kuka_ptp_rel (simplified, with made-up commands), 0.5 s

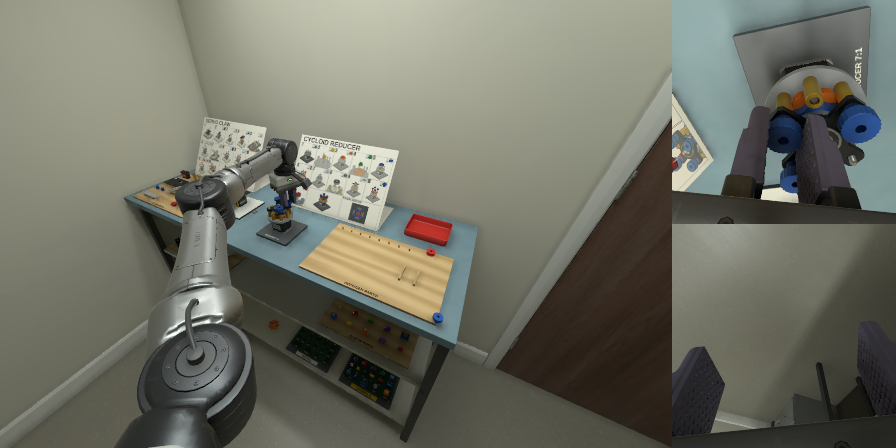R joints -8 112 26 114 -63 96 -148, 377 -427 292, 0 0 -100, 0 -100 0, 94. L joints 83 110 -82 52 91 -93 -116, 86 888 132, 0 -1 -100, -84 -54 0, 22. Torso joints 294. Base. Head 84 35. Camera 169 87 580, 9 81 -57, 99 -10 0

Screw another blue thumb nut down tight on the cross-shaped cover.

R: PTP_REL {A1 0.02, A2 -0.02, A3 -0.01, A4 -0.06, A5 -0.03, A6 0.06, A7 -0.06}
L: PTP_REL {A1 -0.29, A2 0.20, A3 -0.07, A4 0.37, A5 0.16, A6 0.30, A7 -25.25}
L: GRIP(13.4)
